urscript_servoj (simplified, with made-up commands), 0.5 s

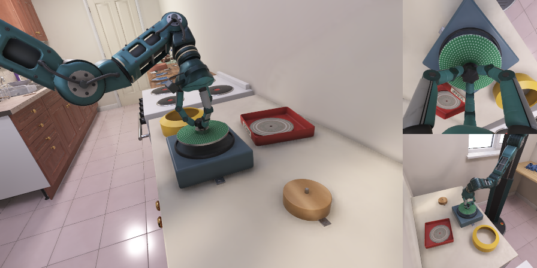R joints 22 37 76 -44 -113 -98, 495 -246 1033, 0 0 -100, 52 85 0, 30, tips 0 -23 152, 20 12 152, -21 12 152. Torso joints 813. Base. Camera 38 -553 1263, 74 51 -45, 50 -86 -15
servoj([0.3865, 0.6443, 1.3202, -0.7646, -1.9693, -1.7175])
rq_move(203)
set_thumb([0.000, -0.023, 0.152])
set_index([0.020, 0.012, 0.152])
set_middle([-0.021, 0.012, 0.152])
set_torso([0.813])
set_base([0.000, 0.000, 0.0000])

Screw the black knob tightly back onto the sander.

servoj([0.4018, 0.5157, 1.5589, -0.6072, -1.6711, -2.2621])
rq_move(185)
set_thumb([0.000, -0.028, 0.152])
set_index([0.025, 0.014, 0.153])
set_middle([-0.025, 0.014, 0.152])
set_base([0.000, 0.000, 0.0001])
